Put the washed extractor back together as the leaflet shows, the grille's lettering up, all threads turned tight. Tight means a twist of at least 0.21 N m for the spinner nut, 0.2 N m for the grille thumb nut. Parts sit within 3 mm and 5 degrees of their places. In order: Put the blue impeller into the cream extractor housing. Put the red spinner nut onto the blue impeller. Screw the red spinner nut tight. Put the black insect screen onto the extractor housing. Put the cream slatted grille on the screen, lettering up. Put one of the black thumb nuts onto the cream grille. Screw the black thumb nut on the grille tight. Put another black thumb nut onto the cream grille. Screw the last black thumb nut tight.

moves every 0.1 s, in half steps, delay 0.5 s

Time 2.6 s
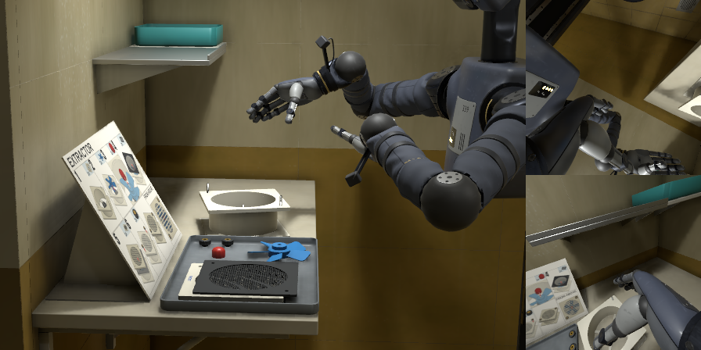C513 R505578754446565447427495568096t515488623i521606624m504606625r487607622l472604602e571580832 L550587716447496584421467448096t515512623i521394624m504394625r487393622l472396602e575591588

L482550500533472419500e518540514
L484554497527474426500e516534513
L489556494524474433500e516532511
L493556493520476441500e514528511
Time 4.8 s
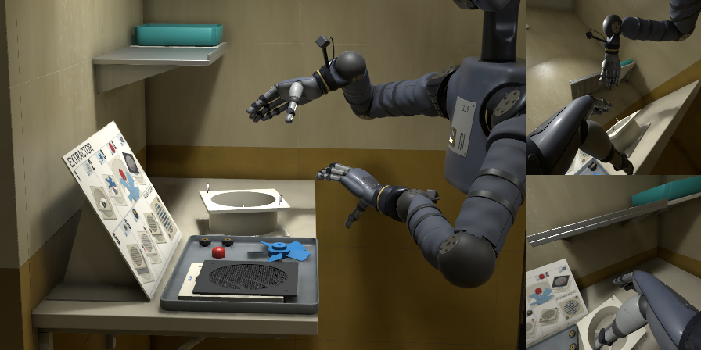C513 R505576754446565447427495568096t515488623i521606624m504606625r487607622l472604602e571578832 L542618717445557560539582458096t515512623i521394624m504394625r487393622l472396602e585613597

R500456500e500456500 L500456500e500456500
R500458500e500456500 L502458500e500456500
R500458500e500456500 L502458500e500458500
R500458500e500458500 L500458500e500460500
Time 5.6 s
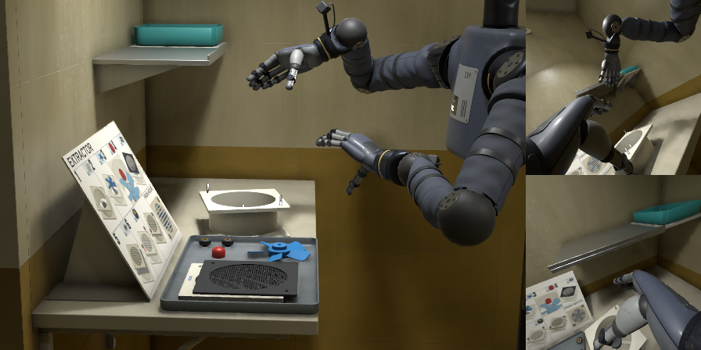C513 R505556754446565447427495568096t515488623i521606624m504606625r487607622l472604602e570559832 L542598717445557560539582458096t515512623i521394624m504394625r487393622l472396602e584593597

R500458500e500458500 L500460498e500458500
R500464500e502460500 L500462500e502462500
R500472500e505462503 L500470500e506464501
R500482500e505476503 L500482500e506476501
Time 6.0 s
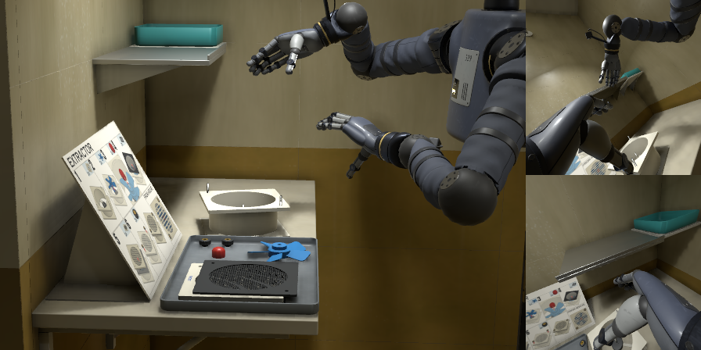C513 R505548753446565447427495568096t515488623i521606624m504606625r487607622l472604602e570550832 L542589717445557560539582458096t515512623i521394624m504394625r487393622l472396602e584584597

hold
L500500500
hold
hold
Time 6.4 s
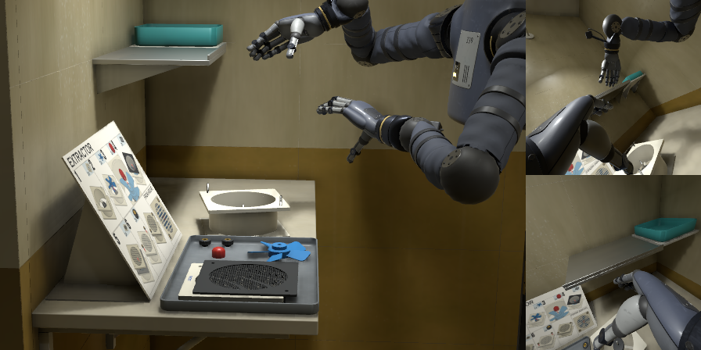C513 R505539753446565447427495568096t515488623i521606624m504606625r487607622l472604602e571541832 L542580717445557560539582458096t515512623i521394624m504394625r487393622l472396602e584576597

hold
hold
Ri501500500r500494501l500499500
R500500500i502500500m501500500r500467498l502482507
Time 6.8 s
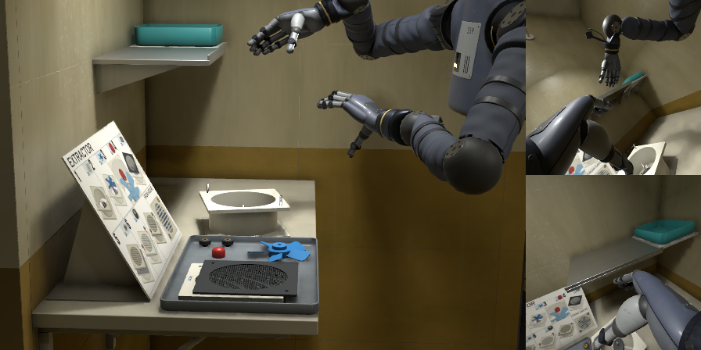C513 R505538753446565447427495568096t515488623i521606624m504606625r487607622l472604602e571540832 L542579717445557560539582458096t515512623i521394624m504394625r487393622l472396602e585575597

Rm502500500r502438474l505451500
Ri502500500m502500500r502444453l507437475
Rr503468451l505455455
Rl503483458
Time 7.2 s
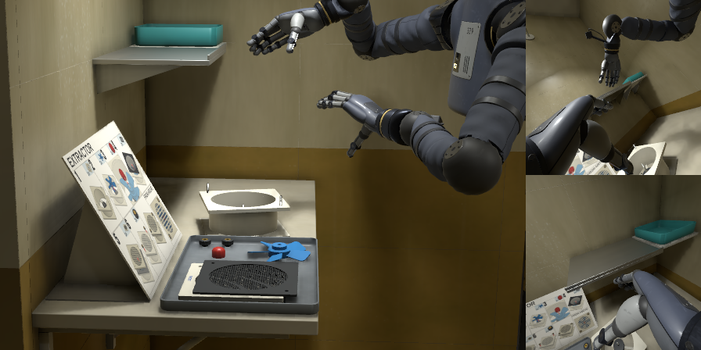C513 R505538753446565447427495568096t515488623i521606624m504606625r487607622l472604602e571540832 L542579717445557560539582458096t515512623i521394624m504394625r487393622l472396602e585575597

Rr500499490l500499479
Rl501500496
R497504495504498499500t500507501i500490501m500492500r500501496l501501497
R492514488513494496500t500512501i500485501m500488500
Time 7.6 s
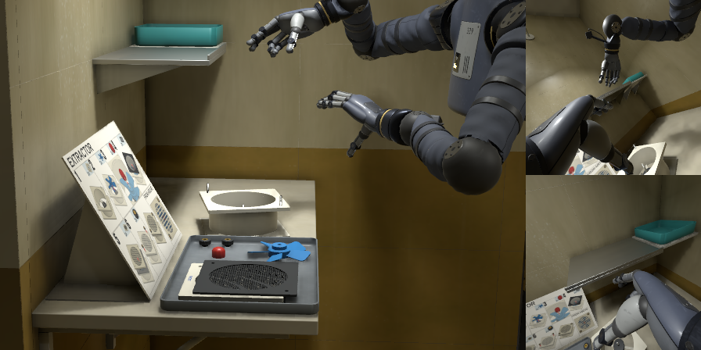C513 R505538753446565447427495568096t515488623i523605624m506606625r490542587l477545593e571540832 L542579717445557560539582458096t515512623i521394624m504394625r487393622l472396602e585575597

R484526478524488495500t500512501i500486500m500488500l500501498
R477538471533484490500t500513500i500489500m500488500
R474544466537480489500t500513500i500488500m500488500
R475544464537478487500t500513500i500488500m500488500
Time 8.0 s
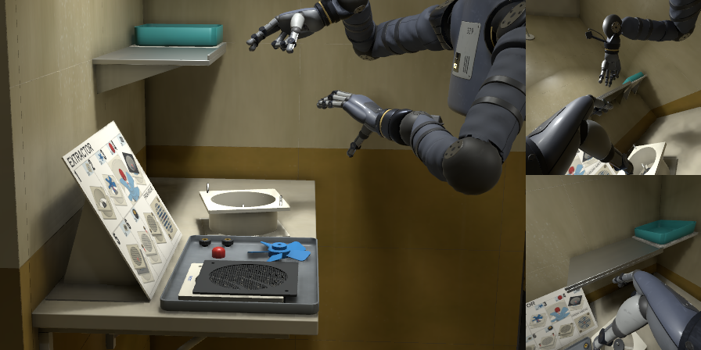C513 R505538753446565447427495568096t515488623i524605624m506606625r490540570l479538562e571540832 L542579717445557560539582458096t515512623i521394624m504394625r487393622l472396602e585575597

R475544464537476487500t500512500i500495500m500488500
R475546464535476487500t500504500i500496500m500495500
R475548464536474485500t500503500m500495500
R473548464534474482500i500498500m500499500
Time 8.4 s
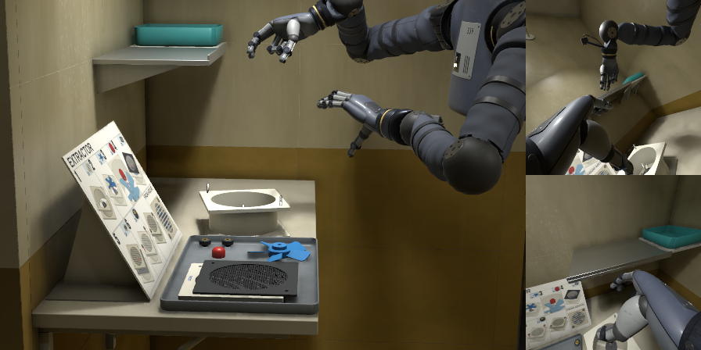C513 R501545749455577456420487559070t515503624i524587625m506591625r490540566l479539560e563543826 L542579717445557560539582458096t515512623i521394624m504394625r487393622l472396602e585575597

R473548462533474480500t501511498i499494499m500493498r500500498l500500498e460492457
R473548462531472480500t500502500i500498500m500498500r501500500l501500500
R473548462531472480500i500501500m501500500
R473548462529472477500m500503501r500500501l500500501
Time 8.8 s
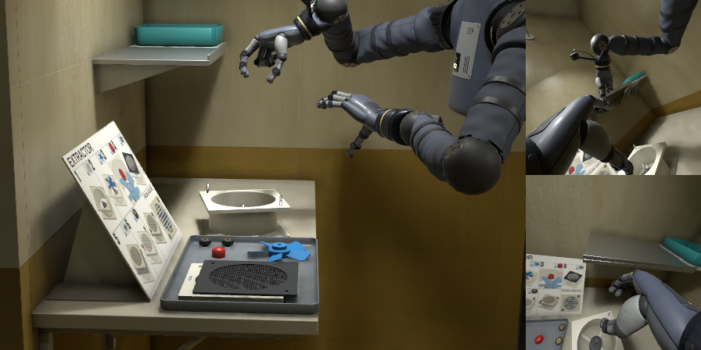C513 R496556742470591472410482539048t515515624i524578625m506579625r490540566l479539560e554544817 L542579717445557560539582458096t515512623i521394624m504394625r487393622l472396602e585575597

R473548462527470475500i500502500
R473552462526470475500t500499500
R475554460522468474500
R480558457520464473500
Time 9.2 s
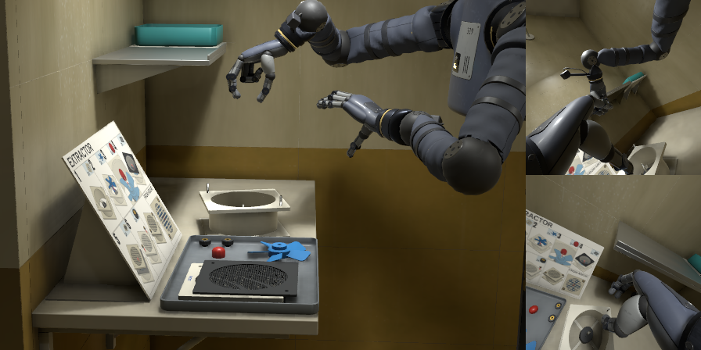C513 R491567734488599491402489516039t515521624i523574625m506574625r490540565l479539559e546543807 L542579717445557560539582458096t515512623i521394624m504394625r487393622l472396602e585575597

R485562454516460473500
R491564453512458472500
R496564450506456473500
R498566449503454474500
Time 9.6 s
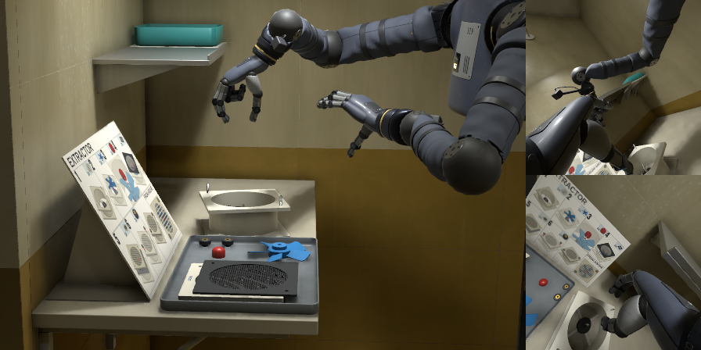C513 R486578727506599511400507493044t515518624i524577625m506577625r490540566l478539560e539543795 L542579717445557560539582458096t515512623i521394624m504394625r487393622l472396602e585575597

R500568449501454474500
R502568449498456471500
R506566450496456471500
R510564451493456474500
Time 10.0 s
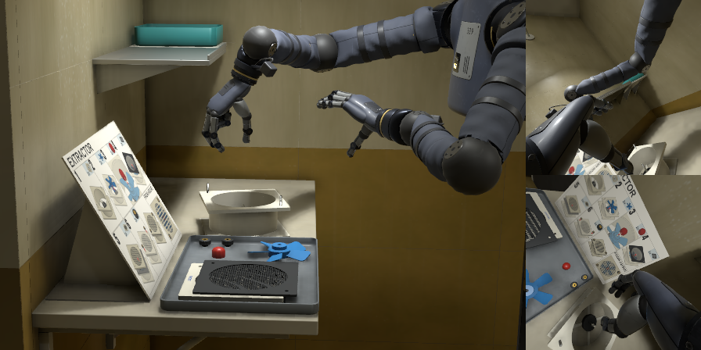C513 R484591717521594527411530467044t515518624i524577625m506577625r490540566l478539560e535546781 L542579717445557560539582458096t515512623i521394624m504394625r487393622l472396602e585575597

R517560455486456479500
R531552459478456489500
R543538468469460500500e513536527
R551524480465468509500
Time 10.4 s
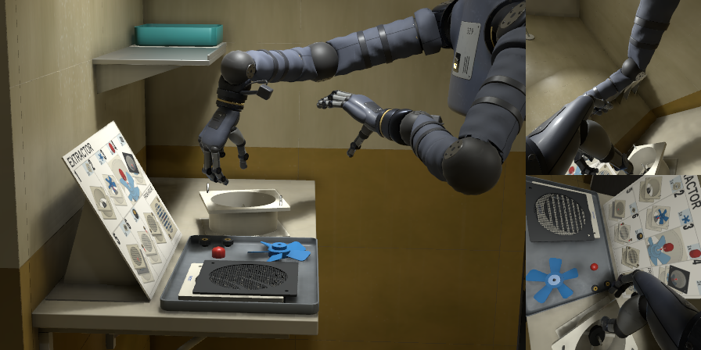C513 R484605707531588536435547440044t515517624i524577625m506577625r490540566l478539560e534550765 L542579717445557560539582458096t515512623i521394624m504394625r487393622l472396602e585575597

R553516488466472516500
R555512489466474518500
R558512487467474520500
R558514487467474520500
